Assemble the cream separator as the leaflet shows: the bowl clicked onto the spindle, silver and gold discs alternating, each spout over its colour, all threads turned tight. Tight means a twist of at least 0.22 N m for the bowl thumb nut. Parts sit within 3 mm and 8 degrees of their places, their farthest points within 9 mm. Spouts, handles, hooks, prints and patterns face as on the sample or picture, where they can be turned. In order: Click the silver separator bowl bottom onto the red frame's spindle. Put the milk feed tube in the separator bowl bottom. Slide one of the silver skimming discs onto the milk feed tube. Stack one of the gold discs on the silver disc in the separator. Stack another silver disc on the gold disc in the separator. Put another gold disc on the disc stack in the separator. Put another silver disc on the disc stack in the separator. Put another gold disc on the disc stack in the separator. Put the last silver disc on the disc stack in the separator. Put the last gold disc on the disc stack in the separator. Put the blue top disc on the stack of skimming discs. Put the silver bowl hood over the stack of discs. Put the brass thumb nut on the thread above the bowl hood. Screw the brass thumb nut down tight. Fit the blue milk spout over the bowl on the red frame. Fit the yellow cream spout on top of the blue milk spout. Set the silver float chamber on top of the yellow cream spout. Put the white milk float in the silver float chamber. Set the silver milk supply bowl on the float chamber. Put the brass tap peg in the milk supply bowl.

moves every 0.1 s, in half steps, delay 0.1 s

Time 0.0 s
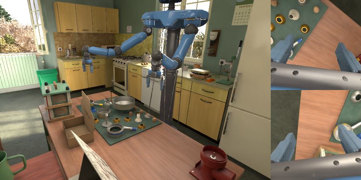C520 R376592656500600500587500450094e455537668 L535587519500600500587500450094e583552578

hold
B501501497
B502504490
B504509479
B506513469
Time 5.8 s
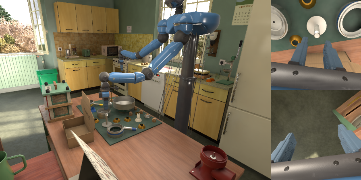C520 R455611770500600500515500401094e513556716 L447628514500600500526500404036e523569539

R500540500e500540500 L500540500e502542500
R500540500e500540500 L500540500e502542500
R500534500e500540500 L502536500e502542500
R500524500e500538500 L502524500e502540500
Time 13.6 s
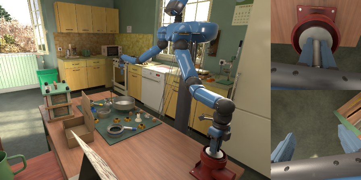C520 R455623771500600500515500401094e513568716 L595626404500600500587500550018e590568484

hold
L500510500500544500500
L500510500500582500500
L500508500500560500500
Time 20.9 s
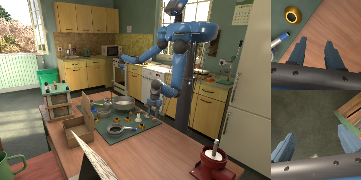C520 R455622770500600500515500401094e513568716 L530633500493599491589502455042e584607558

L444530588511506495500
L443530587509506495500
L443530585507504493500
L445528582507504493500
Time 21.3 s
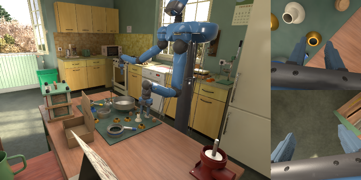C520 R455622770500600500515500401094e513568716 L517640520497600497588501452042e585607559

L453522569
L465516550
L481508526
L493502507
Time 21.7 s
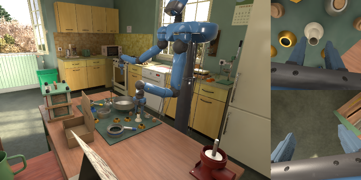C520 R455622770500600500515500401094e513568716 L509645533500600499587500450042e582607558

hold
hold
L498526500
L498550502
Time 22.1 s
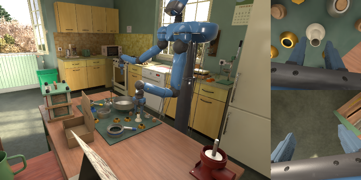C520 R455622770500600500515500401094e513568716 L508645533500600500587500451042e581607558

L500554502
L500546500
L500526498
L500508500
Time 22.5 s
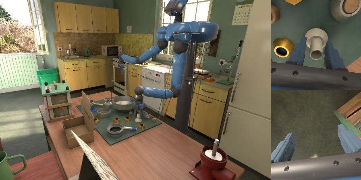C520 R455622770500600500515500401094e513568716 L508656534500600500587500451042e583607558

L500500500
L500498500500502500473
hold
L500500500500500500500
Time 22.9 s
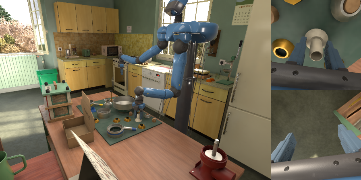C520 R455622770500600500515500401094e513568716 L508657534500600500587500450042e583607558

hold
hold
hold
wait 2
L510480487500498500500
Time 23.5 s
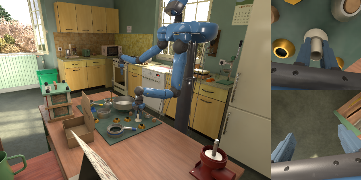C520 R455622770500600500515500401094e513568716 L508657534500600500587500450024e583607558

L520460470
L537458446500496500500
L550462426500492500500
L557462417500492500500
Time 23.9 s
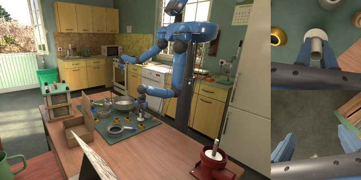C520 R455622770500600500515500401094e513568716 L514649525499600500588501452024e584607559

L557462415498492500500
L557464413496490501500
L556464410494490503500
L556462410489488505500
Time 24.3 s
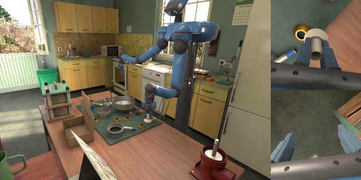C520 R455622770500600500515500401094e513568716 L528640503497600499591502459024e583607558

L558462411487488506500
L558464409487488506500
L558464409487486504500
L558462409488484502500
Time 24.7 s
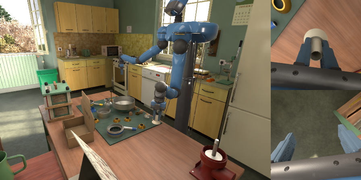C520 R455622770500600500515500401094e513568716 L541632484493599489595504468024e581607553

L556462408488484502500
L556462408488484500500
L558462409488484500500
L560462409490484501500
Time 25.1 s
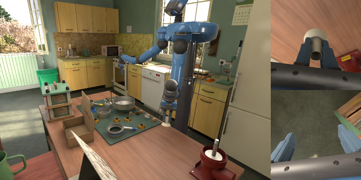C520 R455622770500600500515500401094e513568716 L552625466493598481598503478024e579606545

L560462411492486499500
L560462411494486499500
L558464411494486499500
L559462413496486498500
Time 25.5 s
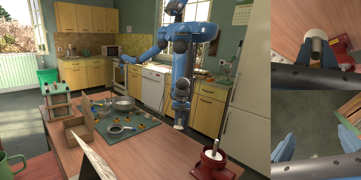C520 R455622770500600500515500401094e513568716 L567615444495597475600502490024e579601526

L559462415498486498500
L559462415502488498500
L559464415504490499500
L557464417508492499500
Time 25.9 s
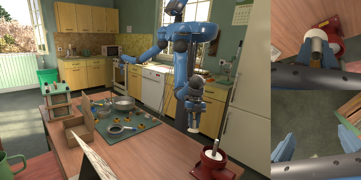C520 R455622770500600500515500401094e513568716 L579608427499597476600501499024e582594512

L556466420512492500500
L551476428520492499500
L544488439528494500500
L534496452524496501500
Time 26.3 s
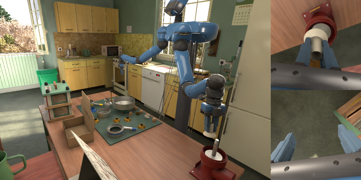C520 R455622770500600500515500401094e513568716 L592602409500600493600500505024e588573487

L527500465514496500500
L512500481506498499500
L502498496502500500500
hold
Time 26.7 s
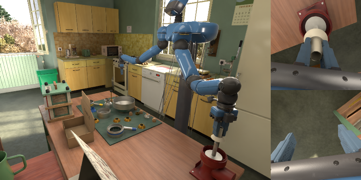C520 R455622770500600500515500401094e513568716 L596602404500600500600500507024e590564481

hold
L500510500
L500522500
L500536500
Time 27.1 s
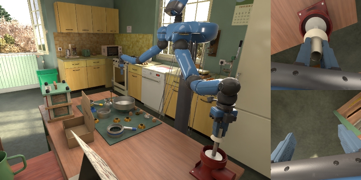C520 R455622770500600500515500401094e513568716 L596605404500600500600500507024e590564482

L500548500
L500556500
L500556500
L500556500
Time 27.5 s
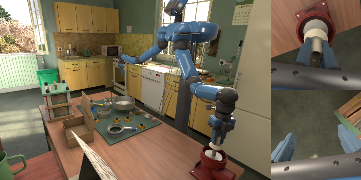C520 R455622770500600500515500401094e513568716 L596616404500600500600500507024e590567483

L500554500
L500542500
L502528500500500500516
L502514500
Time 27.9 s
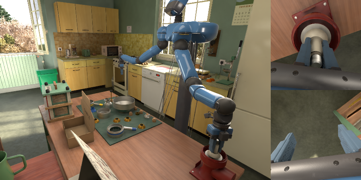C520 R455622770500600500515500401094e513568716 L596626404500600500600500507024e590568484

L500502500
hold
hold
hold
L500474502
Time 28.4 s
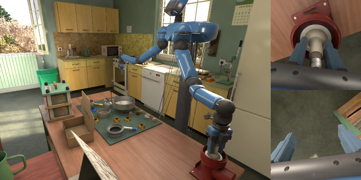C520 R455622770500600500515500401094e513568716 L596627404500600500600500507040e590568484

L497446506500500500534
L493424509
L490414515498502500500
L483430526494504499500
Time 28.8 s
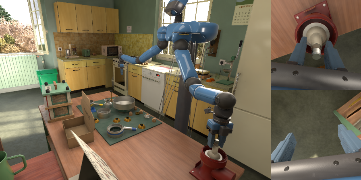C520 R455622770500600500515500401094e513568716 L595616405500600500600500507040e589568484

L475462537490504499500
L463494552484506500500
L453518567478510499500
L450530578480512499500
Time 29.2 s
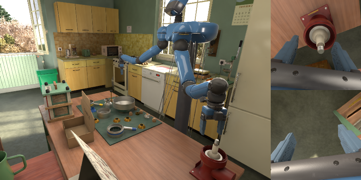C520 R455622770500600500515500401094e513568716 L588607415500599489600500503074e585584498

L449534584488512500500
L449534584492512501500
L451536584496514501500
L451536586498516500500
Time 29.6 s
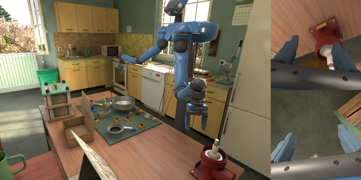C520 R455622770500600500515500401094e513568716 L578613431499598479600500494074e582595513

L451536586500516500500
L452534589502516500500
L454532591504518501500
L456532591506518499500
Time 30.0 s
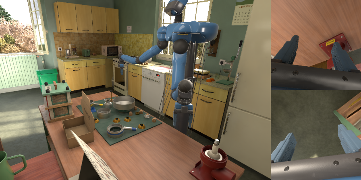C520 R455622770500600500515500401094e513568716 L567621451497598478598499482074e580603532

L456532591506518499500
L456532591508518499500
L458532591510518499500
L460532594510516497500
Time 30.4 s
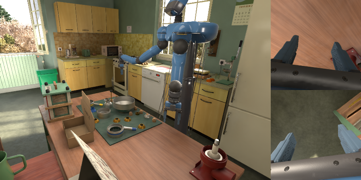C520 R455622770500600500515500401094e513568716 L557628471495598483595499469074e581607549

L460532594510516497500
L460530594512516498500
L462528594512514498500
L462530596511514495500
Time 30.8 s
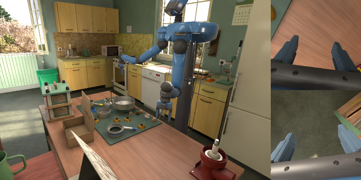C520 R455622770500600500515500401094e513568716 L547636495496600493590500456074e588607564

L464530596511512495500
L464530594509512495500
L464530594506512497500
L464528594504510501500
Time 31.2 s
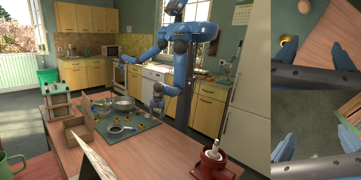C520 R455622770500600500515500401094e513568716 L539642514500600498585499448074e594606568

L464528594502508500500
L464528594502508500500
L465526588502508502500
L471522571502506502500
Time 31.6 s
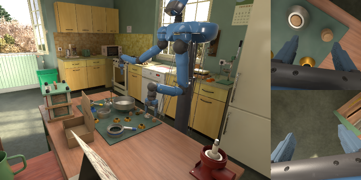C520 R455622770500600500515500401094e513568716 L532648535501600500581499442074e603605567

L479516552
L488508529
hold
hold
